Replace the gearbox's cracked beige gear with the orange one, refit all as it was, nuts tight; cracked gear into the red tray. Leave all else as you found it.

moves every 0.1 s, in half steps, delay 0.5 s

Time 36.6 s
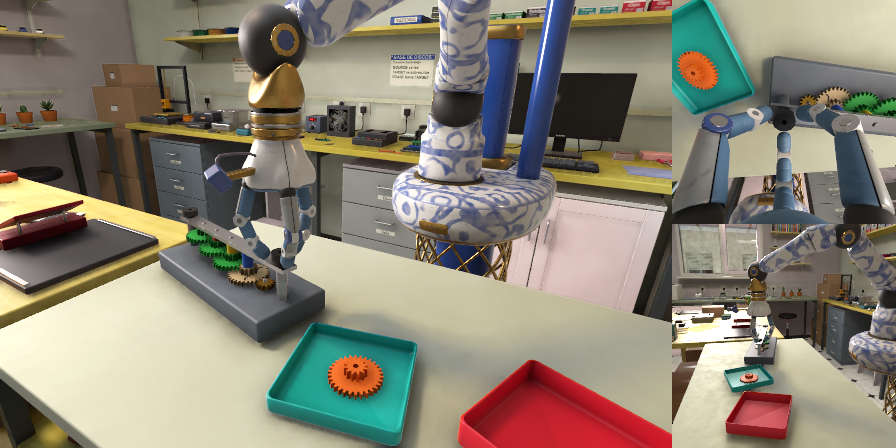C521 R483555368500600500469500595033t500476646i521513647m479512646e545462410

R500500500502562501500
R500500500500522500500
hold
R500500500500500500500
hold
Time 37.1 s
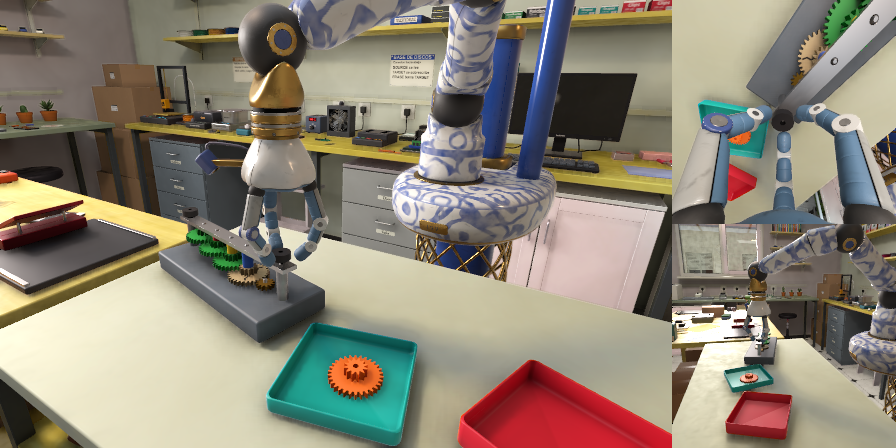C521 R483555368500600500565500576033t500476646i521513647m479512646e550467406

Rt500502501i497498500m502499500
R499500502500498500500t500504501i495497500m504498500
hold
R500500500500498500500t500506500i495497500m504498500
Rt500504500i495497500m504497500
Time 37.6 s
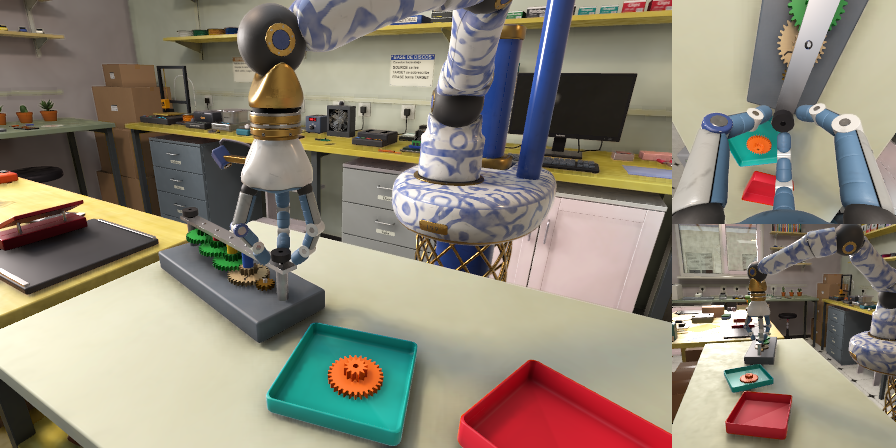C521 R483555367500600500583500555033t500476646i521513647m479512646e551468405

R502498501500496500500t500501499i499499499m504497500
R502500501500492500500t500505498i495497497m503498498
R500500500500482500500t500510495i489494494m509495495
R500500500500466500500t500513495i487492494m511495494
R500500500500436500500
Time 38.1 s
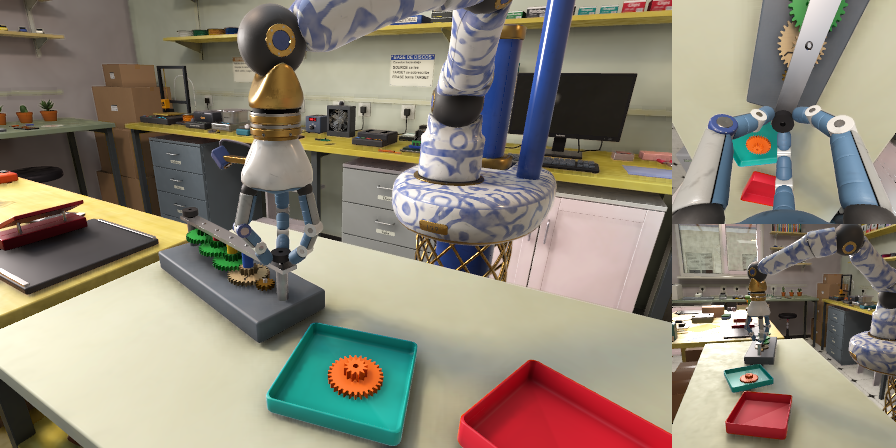C521 R483555368500600500583500556024t500479647i517510647m482510647e551468405

R503498499498410499500i488492494m512494494e489488510
R503498499499398497500t500513494i486491492m514493492
R503498499501396498500t500514494i484490491m515492492
R502498501500394500500t500515493i483490490
R503498502498394499500
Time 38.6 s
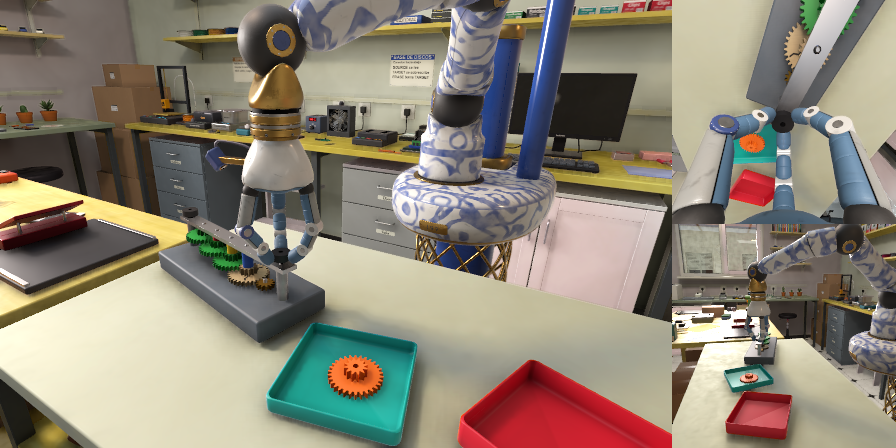C521 R483555368500600500574500568021t500481647i515509647m484509646e551467405

R503498502499396497500i483491490m515491491
R503498502501396498500
R503498502500396500500
R503498502500396500500
R503498502501396498500
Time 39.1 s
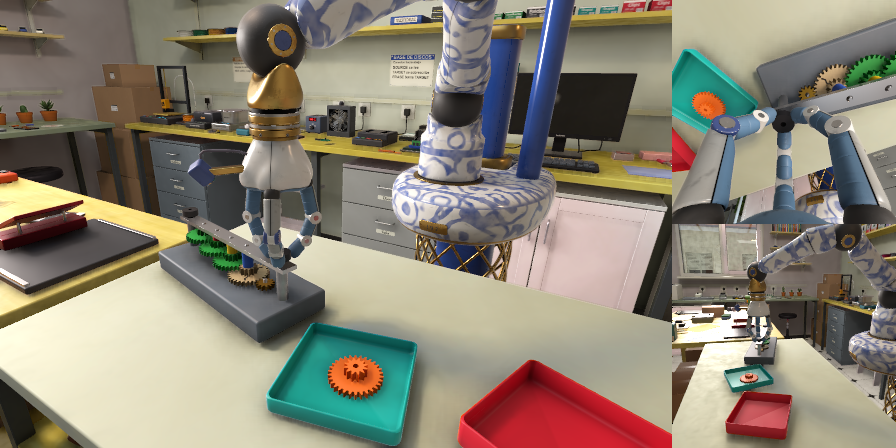C521 R483555367500600500492500600020t500481647i515508647m485509646e547464409

R503498502501396498500
R502498504499396497500
R502498504499396497500
R501498503501396498500
R501498503500396500500t500512494m515489491
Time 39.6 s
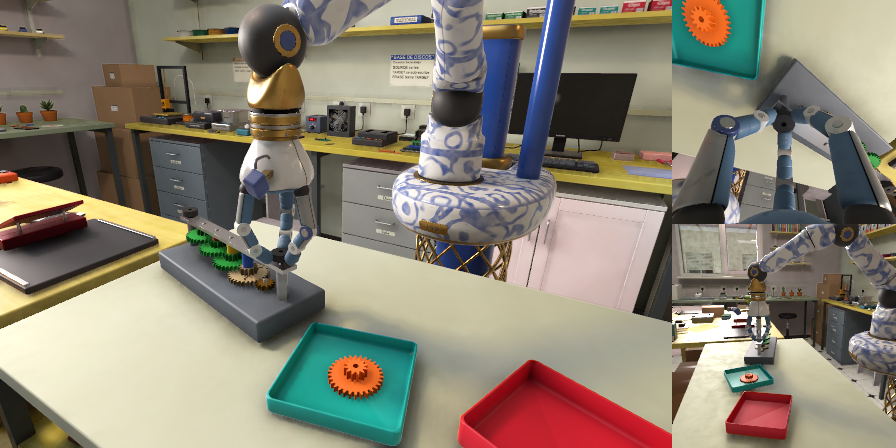C521 R483555367499600500413499550020t500482647i516509647m485510646e542460414

R501498503500396500500
R501498503501396498500
R501498503501396498500e483498511
R499498502500396500500
R499498502500396500500
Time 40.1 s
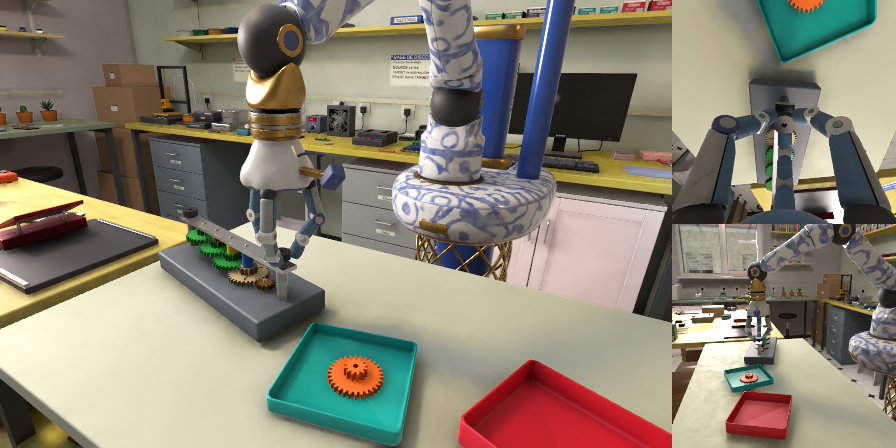C521 R483555367500600500410500456020t500483646i515510647m484510646e536458419

R499498502501396498500
R500498500499396497500
R500498500498396499500
R500496500500396500500i484490491m517491491
R500496500500398500500
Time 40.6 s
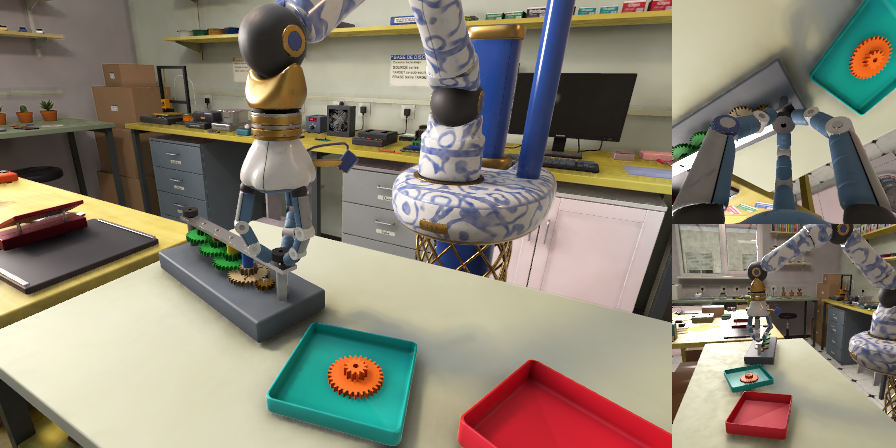C521 R483555367499600500486500401020t500482646i514510646m483509646e531456423

R500498500500396500500
R500498500498400499500
R500496500498424499500
R501494498500452500500
R501496498500476500500
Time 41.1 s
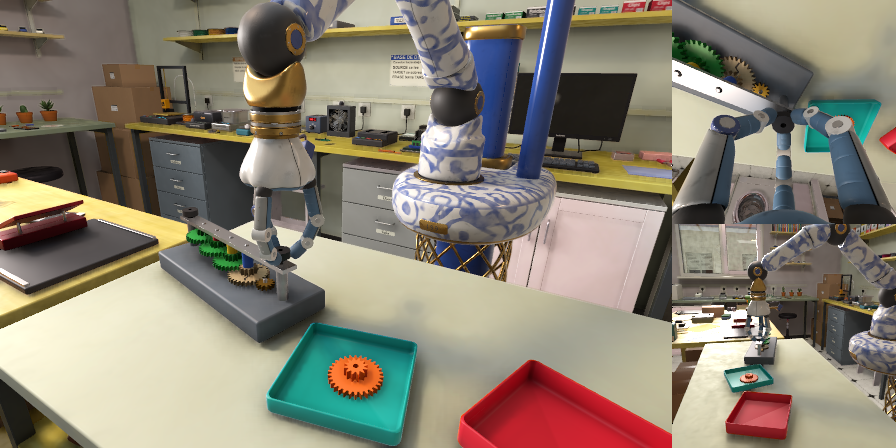C521 R483554368500600500573500432020t500482646i514509646m483509646e525456427

Rt500511495i486492493m514491492
R502500501t500510496i488493494m513492494
Rt500509496i489494495m512493494
R500498500
R500490500
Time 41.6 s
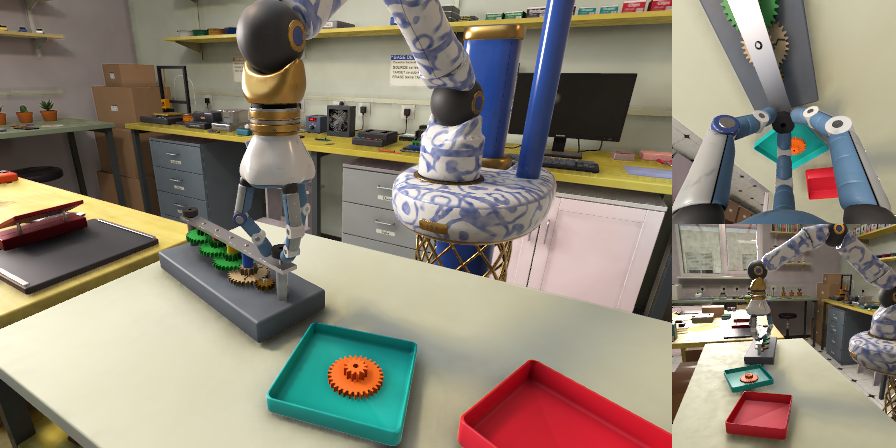C521 R483553368500600500600500502020t500482646i515509646m484510646e521457431

R500480500
R502472501
R505472503500504500500
R527480513500512500500
R551488524500522500500
